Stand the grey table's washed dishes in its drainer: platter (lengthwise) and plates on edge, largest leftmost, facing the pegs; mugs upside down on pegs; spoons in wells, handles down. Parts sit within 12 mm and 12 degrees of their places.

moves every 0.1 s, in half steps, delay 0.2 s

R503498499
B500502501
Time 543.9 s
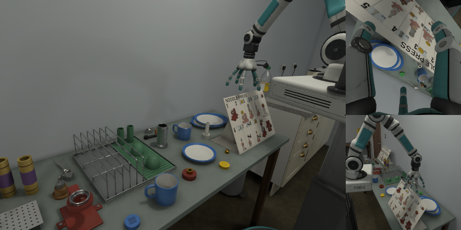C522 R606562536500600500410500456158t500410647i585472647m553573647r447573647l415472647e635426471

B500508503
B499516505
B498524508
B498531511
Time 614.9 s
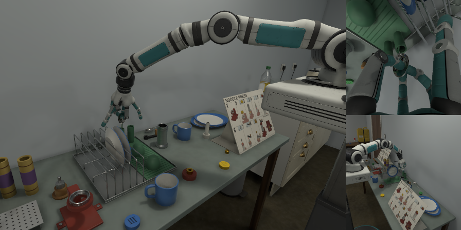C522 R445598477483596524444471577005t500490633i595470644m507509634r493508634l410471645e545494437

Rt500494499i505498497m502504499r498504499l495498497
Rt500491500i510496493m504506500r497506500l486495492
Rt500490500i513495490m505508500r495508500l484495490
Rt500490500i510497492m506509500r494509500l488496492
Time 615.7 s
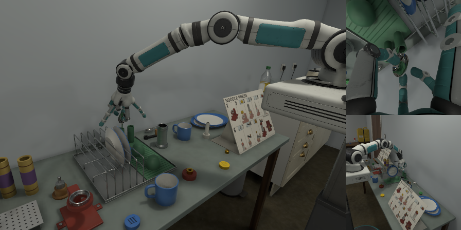C522 R445598477483596524444471577035t500474633i608465634m515520633r485520633l390464632e545494437

R504494500i503499497
R505486498
R505476498
R506464496
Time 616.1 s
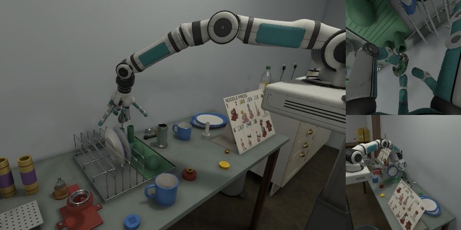C522 R445597477483596524444471577036t500474632i612463629m515521633r484521633l387463629e545493437

R507456494502500501500
R507454494
R506460496
R505470498
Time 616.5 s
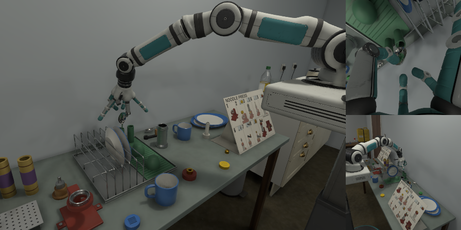C522 R445589476482595524444470577036t500474632i613463629m515521633r484521633l387463629e546485437

R503482497
hold
hold
R504498500
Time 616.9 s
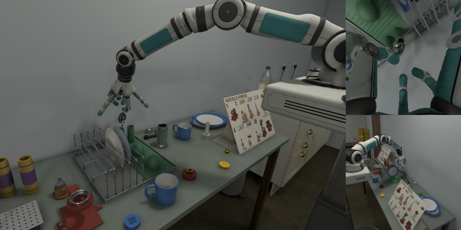C522 R445585476482595524444470577036t500474632i613463629m515521633r484521633l387463629e547482436

hold
R511498505500496500500t500503500m498497499r503497499
R520498513500492496500t500505500m497496499r503495499
R539500526500486491500m497496500
R559504541500478485500t500504500m497496500r503496500
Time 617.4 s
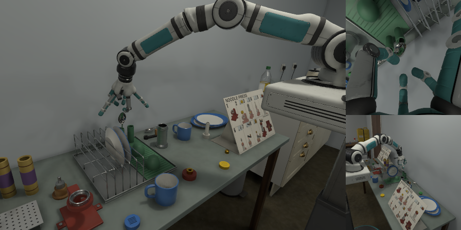C522 R447585477483596524441471575031t500476632i613463629m514519632r486519633l387463629e547481437

R576508555500470480500t500501500i500500501m500499500r501499500
R591510566500464476500t500503498i497501503m498498498r502498498l504501503
R601514573500460476500t500501500i500500501m499499500r501499500l501500500
R603518573500458476500t500501499i499500501m499499499r501499499l500500501
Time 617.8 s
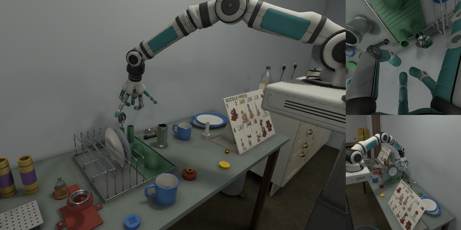C522 R463587488492597521423480561024t500480632i612463629m512516632r488516632l388464630e551476443

R603522573500458476500t500502499i497501503m499498499r502498499l502501502
R601522574500456476500t500500501i500500499m500500501r500500501l498500499
R601524574499456478500t500501500i501500499m499499500r500499500l500500501
R601524574499456478500t500499501i504499496m501501501r499501501l498499498
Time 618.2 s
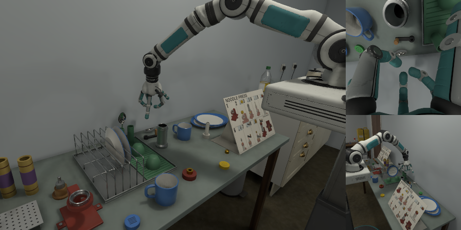C522 R485592504502598520406496533020t500482631i610464632m511515631r490514631l389464631e557472453

R601524574499456478500i504499496
R601524574498456480500l498499498
R603524573498456480500
R603522573498456480500
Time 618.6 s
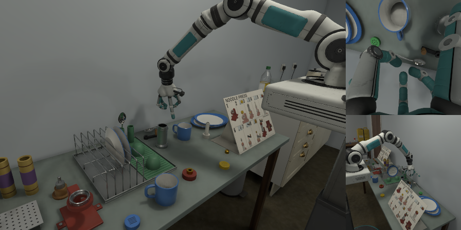C522 R506598521511597520401511500022t500481632i610464632m511516632r489515632l390464632e563472462

R601522573495456481500l499500499
R601522573495454481500
R603524573495454481500
R601522573495454481500
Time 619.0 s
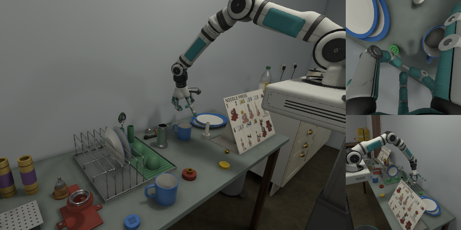C522 R528603537518596522409525466022t500481632i610464632m511516632r489515632l388463630e570473471

R595520568496458483500
R584518557496464485500
R565514541497472488500
R544508528499480493500
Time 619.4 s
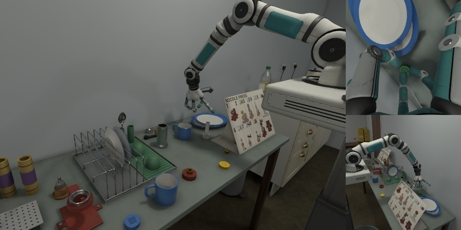C522 R549608551523594525428533439022t500481632i610464632m511516632r489515632l388464629e578476480

R526502516500490496500
R512500507501496498500
R502498501
R501498498500500500500
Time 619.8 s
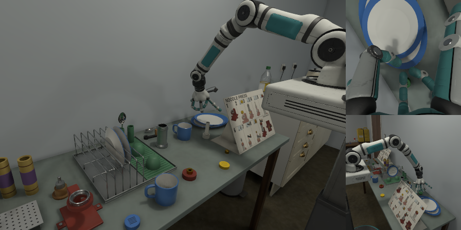C522 R555610556524593526436536432022t500481632i610464632m511516632r489515632l388464629e581477482

hold
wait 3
R499500497
hold
hold
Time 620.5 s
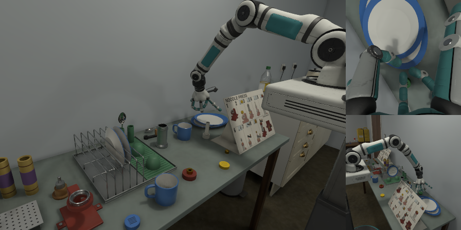C522 R555610556524593526436536432022t500481632i610464632m511516632r489515632l388464629e581477482

hold
R505520502
R508544506
R510568507497500501500
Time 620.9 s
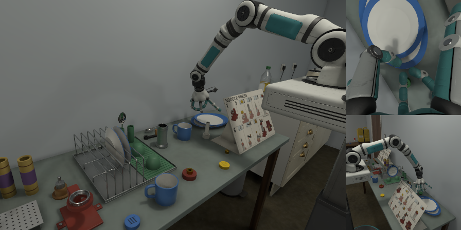C522 R554610556524593526436536432022t500481632i610464632m511516632r489515632l388464629e580479483

R510578507496500505500
R509574504493500506500
R507556505495500507500
R505536502498500505500
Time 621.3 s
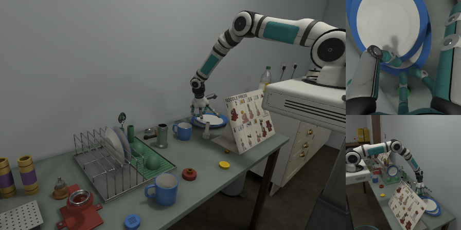C522 R556626557523594523435533431022t500481632i610464632m511516632r489515632l388464629e581492486

R504522500498500504500
R505508504
R508502506
R510496507501500498500
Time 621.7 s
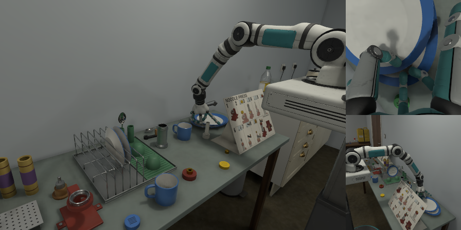C522 R557633558520596521434529430022t500481632i610464632m511516632r489515632l388464629e581497488

R508492506504500495500
R507488505510500491500
R505484502515500487500r500499500
R504484500519500482500
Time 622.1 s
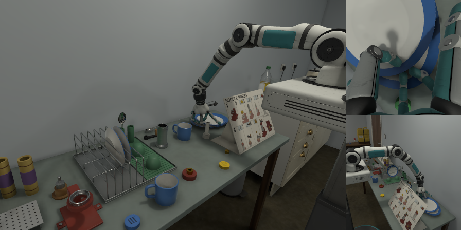C522 R558633560522595523435532431023t500481632i610464632m512516632r489516632l388464629e581497487

R501484498521500481500m499499500r500499500
R501486498519500482500
R501488498515500487500
Rm500499500
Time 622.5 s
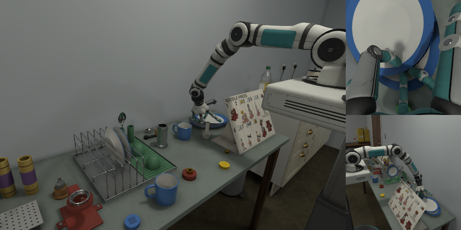C522 R559629560534587536440549437023t500481632i610464632m511516633r489516633l388464629e577497484

R502496501503500499500
Rr501498500
Rr501498499
Rt500501500i503499497m499498499r500499499
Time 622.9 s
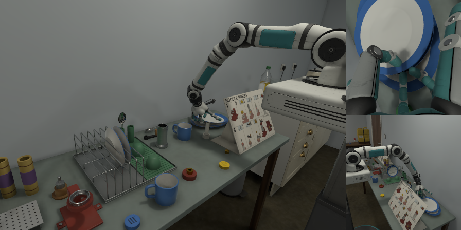C522 R559628560538584540442555439023t500481632i610464632m511516633r489516633l388464629e575498484

Rt500504500m497496499
Rm497496500
Rt500504501m500500499
Rt500504500m501501499
Rt500505500m501501499
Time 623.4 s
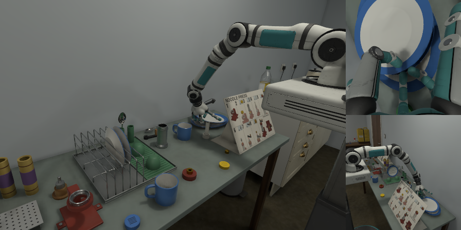C522 R559628560538584540442555439018t500484632i610464632m509513633r489515632l388464629e576498484

Rt500505500
Rt500505500
Rt500505500
Rt500505500
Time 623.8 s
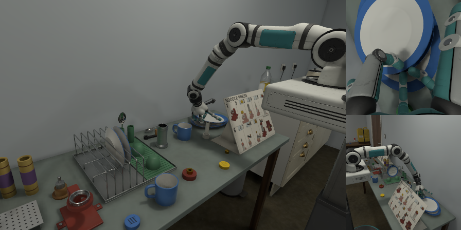C522 R559628560538584540442555439016t500490633i610464632m510515633r489515632l388464629e576498484

Rt500500499m499498499r501499499
Rt500501497i501500499m498496498r503497498l503501503
Rt500503495i497501502m496494496r504495496l506502505
Rt500505496i495502505r504495496l506502505
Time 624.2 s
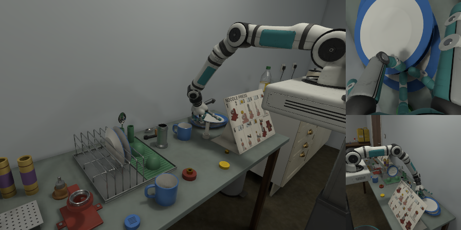C522 R559628560538584540442555439013t500494632i610464632m510515632r489515632l388464629e576498484

R503498499i494502504m497495496r503496497l506502505
Ri496501503m498496497l506502505
Ri495501503r502496498l506502505
Rt500503498i494502504l506502504
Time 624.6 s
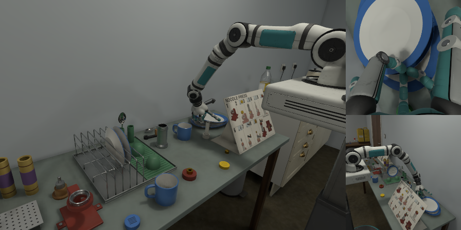C522 R559628560538584540442555439006t500496629i603467638m508512631r492512630l394466635e576498484

R503496499501500498500l505501503
Ri495502503l503501502
R503494499503500499500i496501502m498495497l505502503
R499492497503500499500
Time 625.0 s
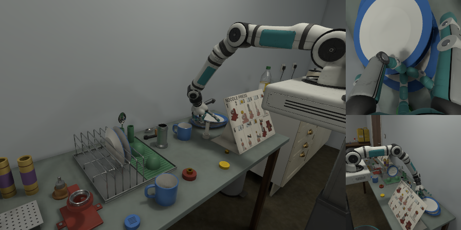C522 R559628560538583540443555439006t500496629i597468641m508512631r492512631l401468640e575498483

R496492494503500497500i497501502r501496497l503501502
R489490484503500497500i497501502l503501501
R482488477504500495500
R475486472504500495500t500504498i499500500r501495497
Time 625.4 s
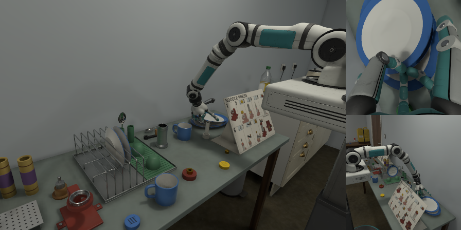C522 R558627560540582542444558441005t500496629i593470643m508512631r492512631l405469643e574497482

R476490470504500495500l503501501
R474494469503500497500
R476498470503500497500i498501500m498494496l503501501
R482502477
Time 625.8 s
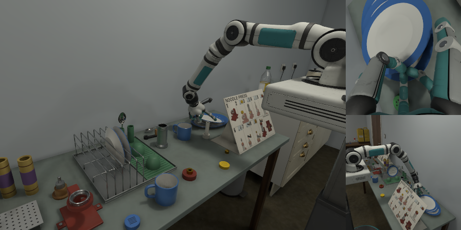C522 R553625554542579544446561442005t500496630i591470644m508512632r492512631l409471644e569496478

R489504486501500498500
R496502494
R501500498
R502498501502500501500
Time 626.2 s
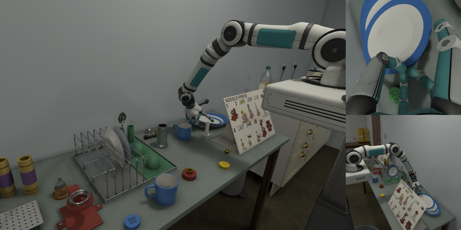C522 R549626549543578545447563443005t500496630i589471645m508512632r492512631l411471645e567497476

hold
hold
R503498499m499495497
R503500499501500498500t500501499m499498499r500498499
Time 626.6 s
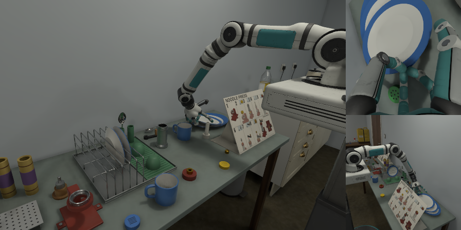C522 R548626550543577546447563444005t500496630i589471644m508512632r492512631l411471645e567498476

Rt500499500m500501500r500501500
R502502501503500499500
R504502502503500499500t500499500m501501500r499501500
R504504500503500497500t500495500i506498497m502503500r498503500l494498497
R504504500t500493500m503504500r497504500
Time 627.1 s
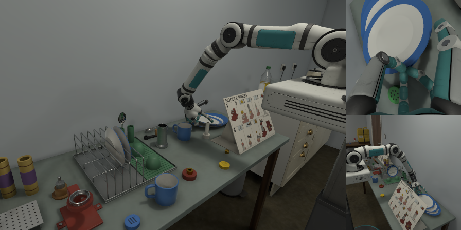C522 R548627550544576547448565445007t500496630i589471644m508512632r492513631l411471645e566499476

R504504500503500499500t500487502i513496493m505506501r495506501l487496493
R507504505503500499500t500489502i514495491l486495491
R508506506i514496491m502502501r497502501l486495490
R508504506t500497501i510497493r499500501l490497493
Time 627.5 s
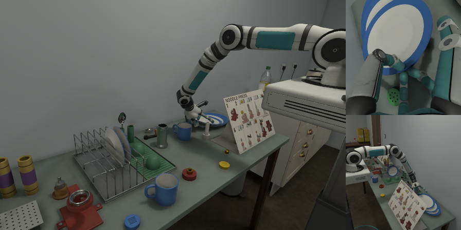C522 R549628550546575548449566446021t500486631i599468640m511517632r488517632l402468640e566501475

R509504504i506498495m499498500r501499501l493498495
Ri503499497r501498501l496499496
Rr501498500
Ri504499496l499499498
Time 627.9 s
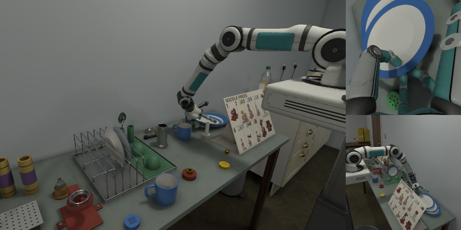C522 R550629551546574549449567446026t500481632i610464632m512517633r487518633l389464631e567502476

R502498501i504499496l498499498
Rl498499498
Rt500501500i503499497m499499500r502498500l496499496
Rt500505500m497496500r503496500
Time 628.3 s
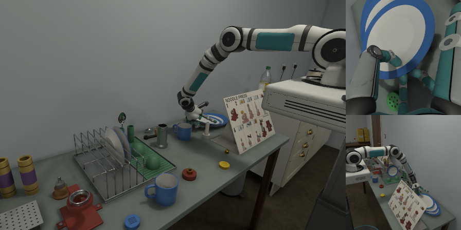C522 R550629551546574549449567446024t500480632i610464632m512516633r488516633l391464633e567502476

Rr503496500
Rt500505500m497496500r503496500
Rt500505500i502499498m497496500r503496500
Rt500505500m497496500r503496500
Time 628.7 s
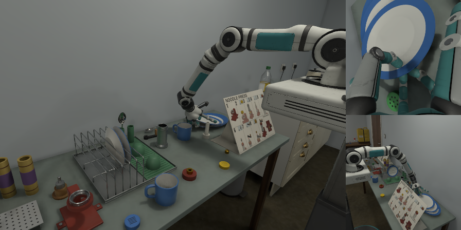C522 R550629551546574549449567446015t500485632i611464631m509513633r491513633l391465633e567502476

Rt500505500m497496500r503495499
Rt500505500m497495500r504495499
Rt500505500m497495499r504495499
R503498499t500501499m499499499r502499499
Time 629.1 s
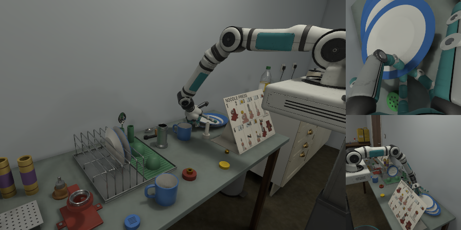C522 R550629551546574549449567446005t500491633i611464631m507509634r493508634l391465633e567502476

Rt500505495i500500499m497496495r504496495l498499498
Rt500509491i497501502m494493492r506493491l501500500
R503496499t500511490i494502505m493491491r507491491l504501503
R503488499i494502505m493492492l505502504
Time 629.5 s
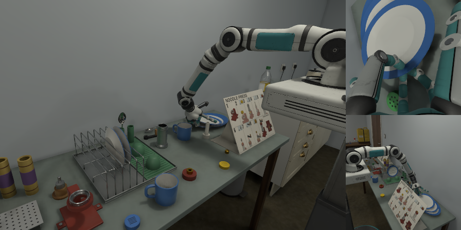C522 R550629551546574549449567446004t500491633i609465633m507508633r493508633l392465633e567502476

R502478501t500511491i496501503l504501503
R502462501i498501502l502501501
R502446501m493492492
R502432501
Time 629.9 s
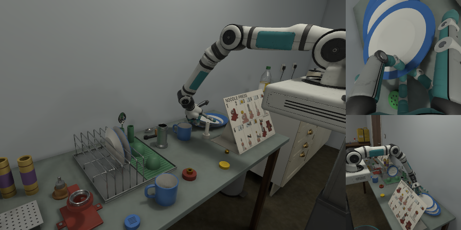C522 R550625551546574549449567446002t500492633i600467640m507507633r493507633l401468640e567498476

R500424500498502499500
R496422494497502501500i499500501r508492492l497499498
R488426488494502504500
R471432476489504506500
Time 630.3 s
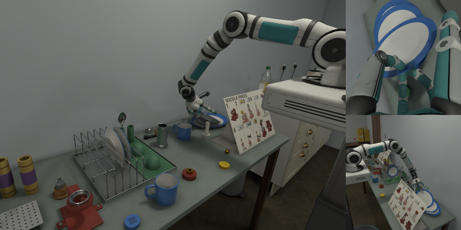C522 R550610551546575548448566446003t500492633i601468640m506508633r493507633l404469643e568485474

R455440463484504511500
R436446446481502514500
R422448433480502515500
R418446427480500515500
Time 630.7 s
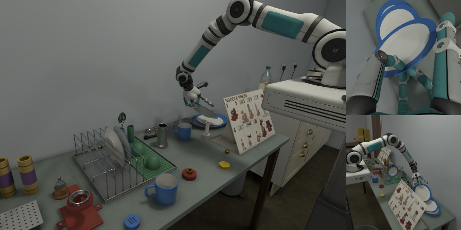C522 R540597543540583538442556440003t500492633i598468641m506508633r494507633l403469642e568473470

R419444425483498514500
R423442421488498512500
R429440419492498509500
R432440416492498509500t500511490m494491492r507492492
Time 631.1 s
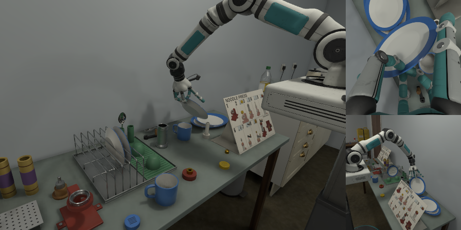C522 R521586526531591528438542434002t500492633i598468641m506508633r494507633l403468642e566465461

R436440416490498509500
R437440414490498509500
R437440414490498509500
R437442414489500510500
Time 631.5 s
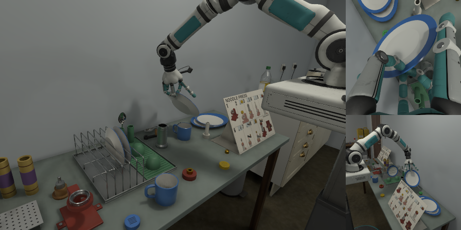C522 R506573508524594522437533430002t500492633i598468641m506508633r494507633l403468642e565457451

R437444414486502511500
R435446415484502512500
R432446416480500515500
R431448418479500517500
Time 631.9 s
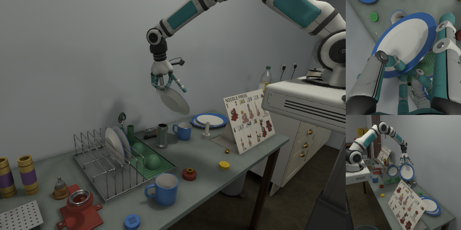C522 R491562489516598513434521428002t500492633i598468641m506508633r494507633l403468642e564453443

R430448419479500519500
R428448420475500522500
R425450421474500524500
R422450424474500524500
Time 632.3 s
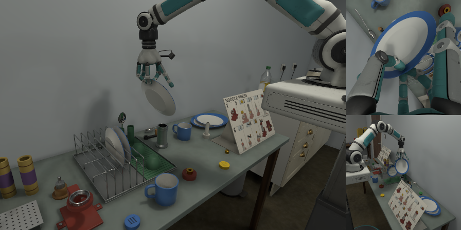C522 R475551470502600497433499426002t500492632i598468641m506508633r494507633l403468642e563451439

R422450424476498525500
R421454426475498526500
R419460425475500528500
R419472425475504526500
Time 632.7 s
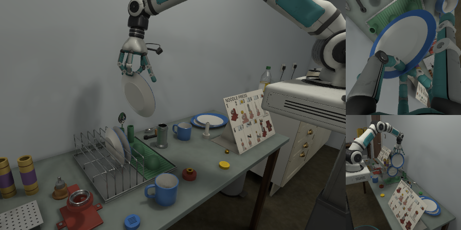C522 R457541453485597479436474427002t500493632i598468641m506508633r494507633l403468642e561453436

R421488426479506523500
R432518427486510518500
R445544432491514511500
R464560443496514505500t500510491
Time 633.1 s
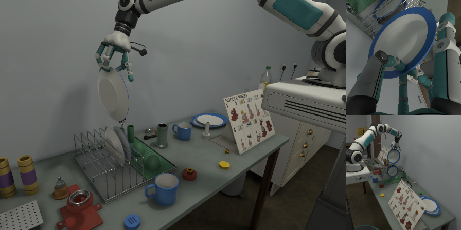C522 R439539436469589467439454435002t500493632i598468641m506508633r494507633l403468642e556459433

R482566457500512500500
R497554472503510497500
R503534484503506497500
R505514493
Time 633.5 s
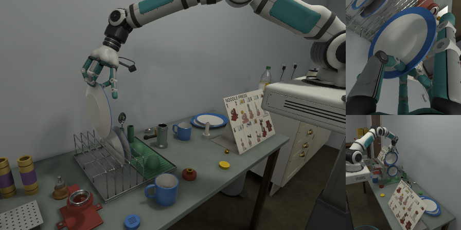C522 R433552426466589469434454441002t500493632i598468641m506508633r494507633l403468642e551466428

hold
hold
hold
hold
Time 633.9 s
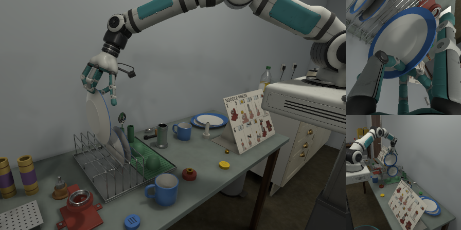C522 R434555425466589470433455442002t500493632i598468641m506508633r494507633l403468642e551466428

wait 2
R505494502
hold
R504496500
hold
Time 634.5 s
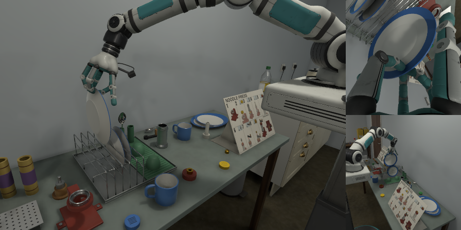C522 R434554426466589470433455442002t500493632i598468641m506508633r494507633l403468642e551466428

hold
R504500500499500502500
R506508501498500504500
R507518499498500505500
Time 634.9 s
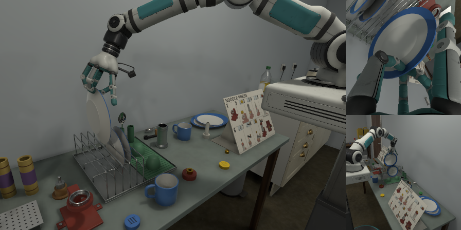C522 R434555426466589470433454442002t500493632i598468641m506508633r494507633l403468642e551466428

R505526498498500505500
R504538500
R504544502
R505548502
